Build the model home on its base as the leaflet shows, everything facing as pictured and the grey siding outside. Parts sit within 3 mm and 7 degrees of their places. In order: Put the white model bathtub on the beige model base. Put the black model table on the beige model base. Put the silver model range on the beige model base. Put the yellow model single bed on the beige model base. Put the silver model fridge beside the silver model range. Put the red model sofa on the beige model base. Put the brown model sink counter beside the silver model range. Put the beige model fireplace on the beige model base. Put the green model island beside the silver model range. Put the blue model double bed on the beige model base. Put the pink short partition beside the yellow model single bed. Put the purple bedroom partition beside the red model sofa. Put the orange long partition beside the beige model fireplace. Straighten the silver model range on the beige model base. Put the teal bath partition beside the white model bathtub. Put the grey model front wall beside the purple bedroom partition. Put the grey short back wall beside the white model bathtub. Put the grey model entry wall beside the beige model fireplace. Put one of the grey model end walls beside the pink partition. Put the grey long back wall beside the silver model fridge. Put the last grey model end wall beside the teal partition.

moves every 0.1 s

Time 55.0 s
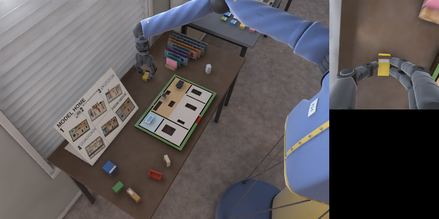C556 R469817531503600499594496466028t500474676i515524678m485525678e564680520

R501495498t500528488i500479493m500480493
R502489498i500479493
R507481496501497500500m500480493
R514475493501493500500
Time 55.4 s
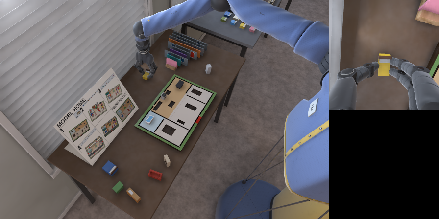C556 R470813530503600499594497467026t500476676i515524678m485524677e566677522

R524473488500488500500
R536475482500482499500
R545481478501477499500e527476519
R549488476501475499500e529481519
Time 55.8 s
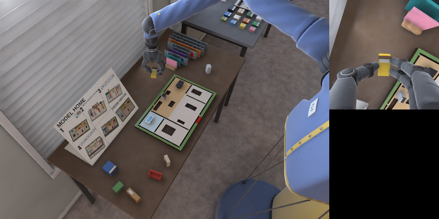C556 R484803524503600502600497493026t500476676i515524678m485524677e578665532

R551494475501474499500e536498523
R552498475501474499500e538504523
R553499475501474499500e536503520
R552499475501473499500e537508519
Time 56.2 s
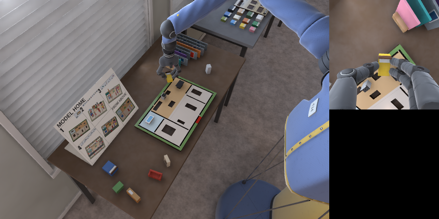C556 R507802514501600506595497533026t500476676i515524678m485524677e595663543

R552499475501473499500
R552499475500474500500
R551499475500474500500e538509515
R551503476500474500500e536516513
